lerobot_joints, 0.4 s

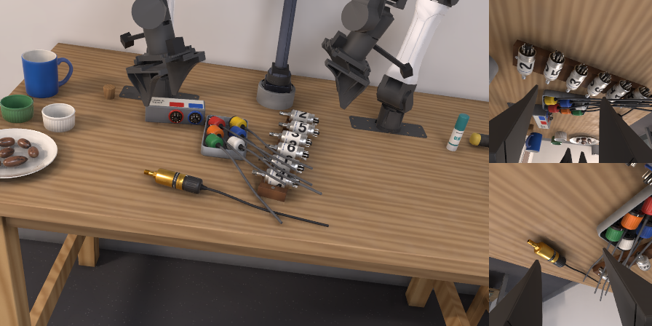R joints 4 -10 111 65 73 -46, 312 -262 132, 21 31 -93, -80 60 3, 75. L joints 41 -15 111 69 73 -48, 228 129 147, -1 -39 -92, 100 -2 0, 75. Camera 1295 -109 637, -84 3 -55, -4 99 13
{"right_j1.pos": 4.1, "right_j2.pos": -10.3, "right_j3.pos": 111.0, "right_j4.pos": 65.5, "right_j5.pos": 72.8, "right_j6.pos": -46.4, "right_grip.pos": 99, "left_j1.pos": 40.9, "left_j2.pos": -14.7, "left_j3.pos": 111.0, "left_j4.pos": 68.6, "left_j5.pos": 72.7, "left_j6.pos": -47.8, "left_grip.pos": 100}

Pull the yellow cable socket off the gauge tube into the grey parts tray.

{"done": true}
